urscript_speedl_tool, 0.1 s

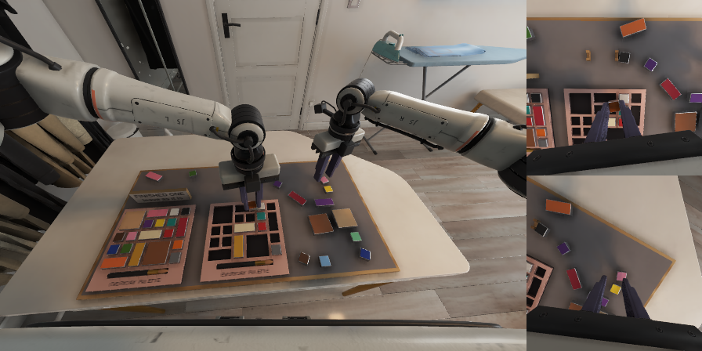R 198 439 372, 0 100 -1, 91 1 41, 36. L -32 440 264, -1 100 1, 97 1 23, 24. Base. Head 0 50. Camera 1304, 0 77 64, 100 0 0

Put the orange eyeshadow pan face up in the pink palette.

speedl(in_tool([0.012, 0.049, 0.012, 0.03, 0.03, -0.05]), a=5) # right
rq_move(183) # right
speedl(in_tool([-0.203, 0.104, 0.017, -0.02, -0.01, 0.30]), a=5) # left
rq_move(219) # left
set_base([0.000, 0.000, 0.00])
set_head([0.00, 0.00])
